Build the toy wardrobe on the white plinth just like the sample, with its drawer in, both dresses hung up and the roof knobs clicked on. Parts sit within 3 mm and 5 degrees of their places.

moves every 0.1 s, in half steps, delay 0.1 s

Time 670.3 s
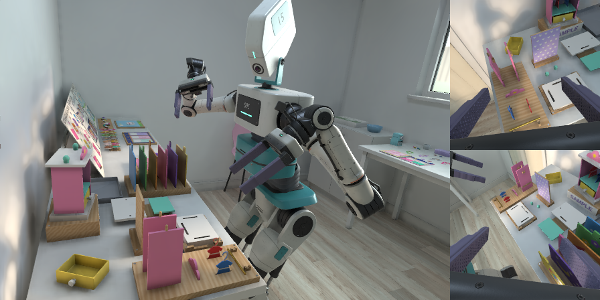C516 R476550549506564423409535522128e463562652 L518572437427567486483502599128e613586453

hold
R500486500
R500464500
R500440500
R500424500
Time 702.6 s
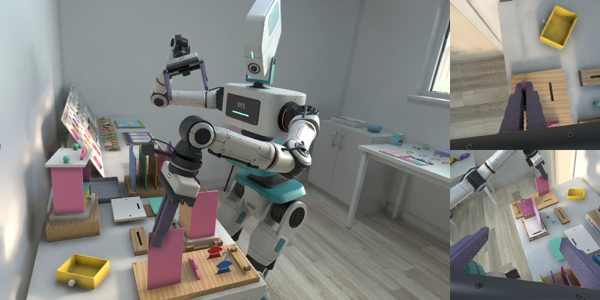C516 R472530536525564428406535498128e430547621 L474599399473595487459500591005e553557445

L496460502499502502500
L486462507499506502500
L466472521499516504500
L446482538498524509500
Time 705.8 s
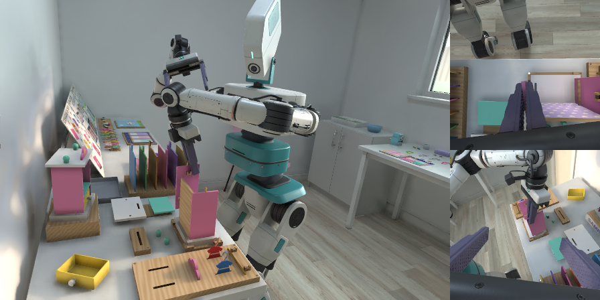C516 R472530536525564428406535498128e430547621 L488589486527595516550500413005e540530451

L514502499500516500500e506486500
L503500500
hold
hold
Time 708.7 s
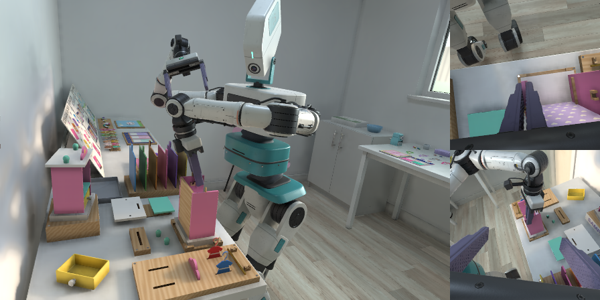C516 R472530536525564428406535498128e430547621 L492596482528595512541499409005e544531449

hold
hold
hold
hold
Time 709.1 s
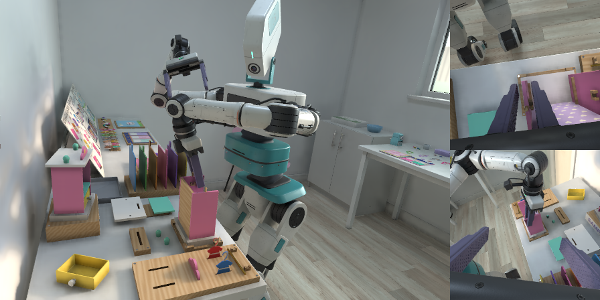C516 R472530536525564428406535498128e430547621 L492597482528595512541499409024e544531449

L496476499
L493452496
L490438496
L494438498500500500496e498456511
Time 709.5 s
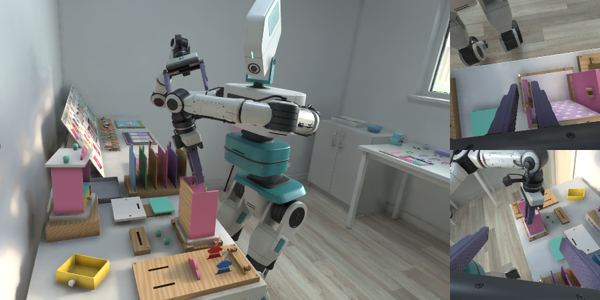C516 R472530536525564428406535498128e430547621 L491591482528595512541500409024e543529449

L504450501501494498500e508450509
L519468503503488497500e520462502
L541486499504478493500e537482488
L559496493505470491500
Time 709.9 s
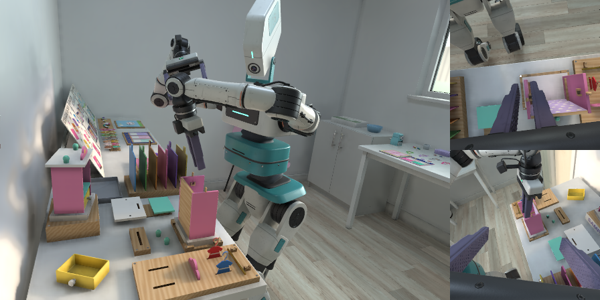C516 R472530536525564428406535498128e430547621 L492581482528595514545500411020e545520451

L566506486506468490500
L565512480508466488500
L562516475509464489500
L558518471509464489500
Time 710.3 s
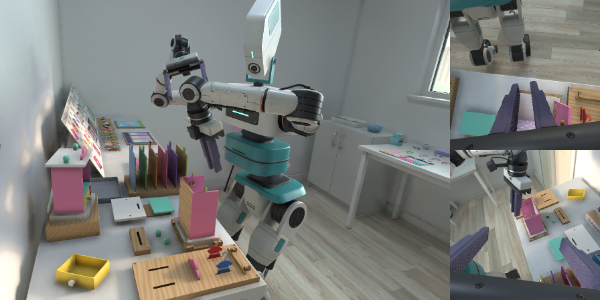C516 R472530536525564428406535498128e430547622 L506582479530592525565500424020e558522445

L555520468511466491500
L552524465511466491500e572522488
L547528461509466492500e568522493
L544528459511466494500e565524496
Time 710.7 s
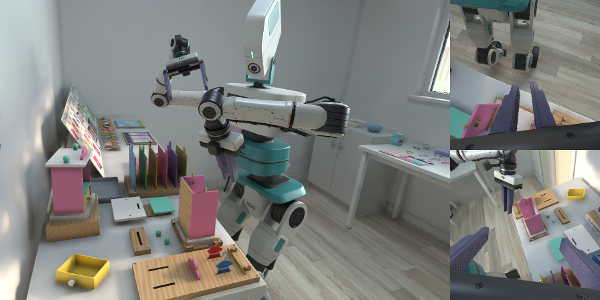C516 R472530536525564428406535498128e430547622 L518586472527587540583500445020e575527441

L538530456511466494500
L532534454511466494500
L528536453511466496500
L524538452513466498500
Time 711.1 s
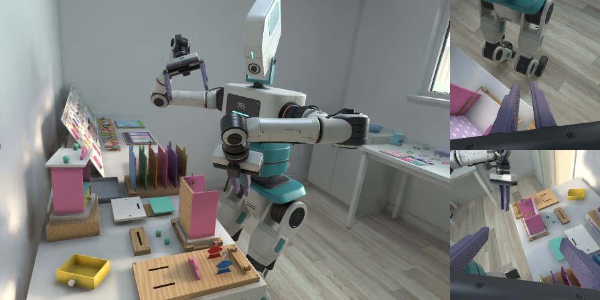C516 R472530536525564428406535498128e430547621 L526593462518582554595500468020e588533440

L518540449513464498500
L511540448513464498500
L504540447511466499500
L499542446510466501500
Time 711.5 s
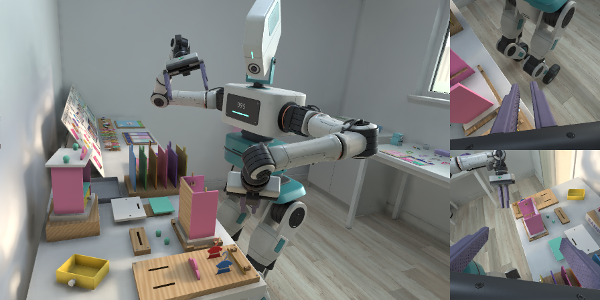C516 R472530536525564428406535498128e430547621 L530601451503576565600500495020e594539441

L496544446510466501500
L491542447511466502500
L485542447510466504500
L483540450509468502500
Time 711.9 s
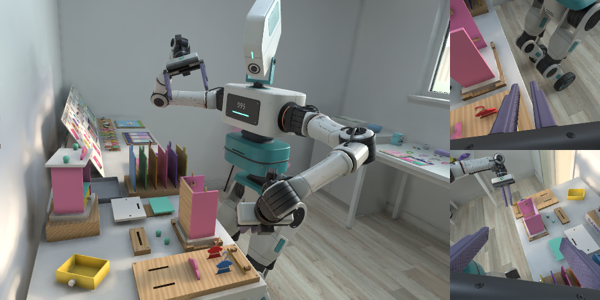C516 R472530536525564428406535498128e430547621 L530610441487570570598500518020e593544441

L486530461509474502500
L488520474506482502500
L493510486
hold
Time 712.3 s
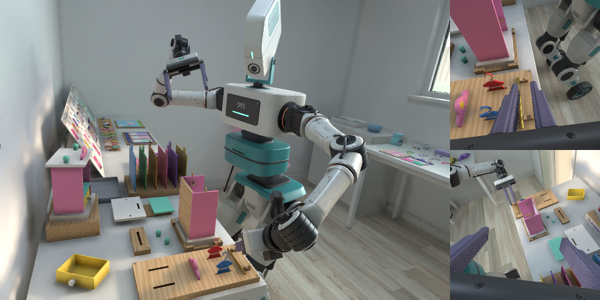C516 R472530536525564428406535498128e430547621 L526618431470564571592499540020e589549440

hold
hold
L492502493
L484504488
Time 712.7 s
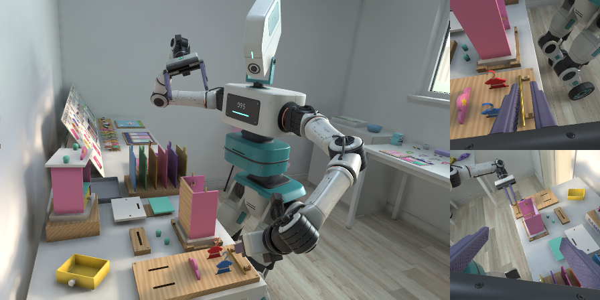C516 R472530536525564428406535498128e430547621 L526618430469564570591500541020e588549440

L483516498
L489526509
L494526513
L495522512
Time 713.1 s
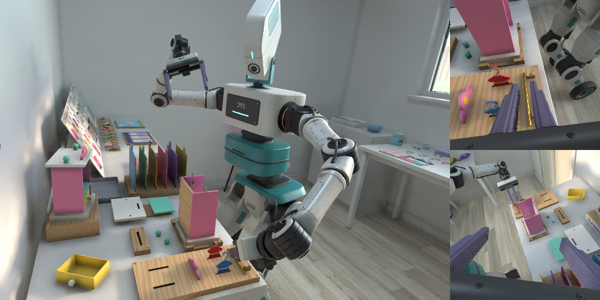C516 R472530536525564428406535498128e430547621 L523621430469564570591500540020e584551440

L494520510497498500500
L496518510
L499510504500500500500
hold
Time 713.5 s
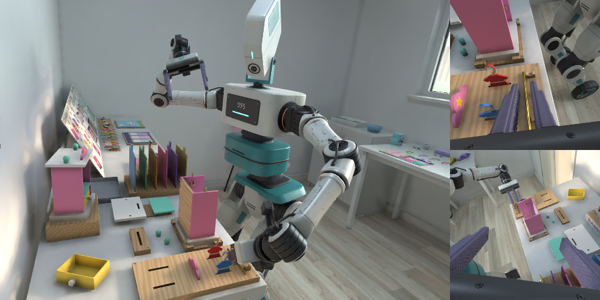C516 R472530536525564428406535498128e430547621 L522626433469565570591500541020e585552440

hold
L502500501500500500480
hold
L500500500
